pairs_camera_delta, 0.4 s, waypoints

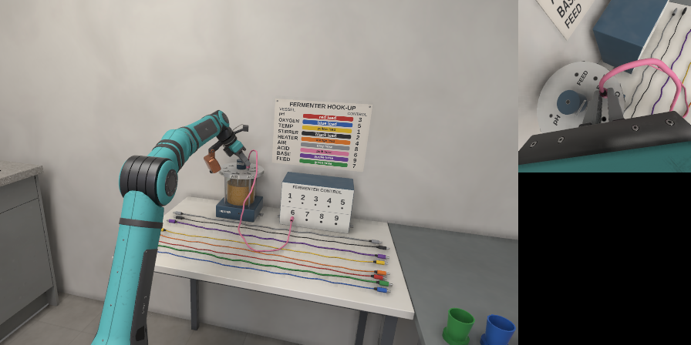R -55 -43 1433, 52 69 50, 44 28 -85, 12. Camera 652, 4 -95 -30

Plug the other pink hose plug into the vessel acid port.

position x=-1 y=+18 z=+5 rotation rx=-0.6 ry=+0.0 rz=+0.0 grip=-11
